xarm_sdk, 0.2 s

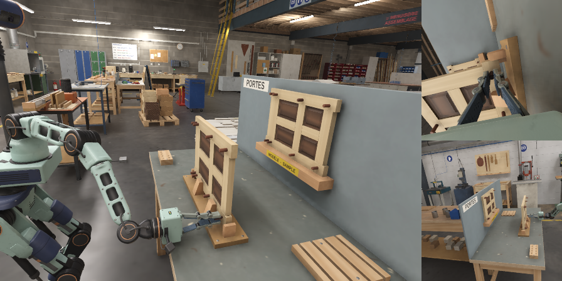R 708 -482 63, 100 1 0, 0 0 -100, 11. Base. Camera 463 -1147 564, 30 91 -30, 95 -30 4
arm.set_servo_cartesian([707.9, -481.8, 63.5, -89.8, -0.2, -89.6])
arm.set_gripper_position(70)
base.move(0.0, 0.0, 0.0)

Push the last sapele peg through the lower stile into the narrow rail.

arm.set_servo_cartesian([714.6, -481.5, 63.5, -89.8, -0.2, -89.7])
arm.set_gripper_position(0)
base.move(-0.1, 0.0, 0.0)
